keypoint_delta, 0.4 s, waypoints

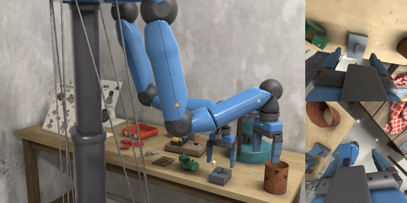R 389 456 1118, 0 100 0, 31 0 -95, 94. L 284 582 1341, 0 100 0, 85 0 -53, 90. Base. Camera 666, 0 24 97, 100 0 0

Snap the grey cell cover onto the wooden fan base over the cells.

R501500500 L502550500502501500501501500 B500500500
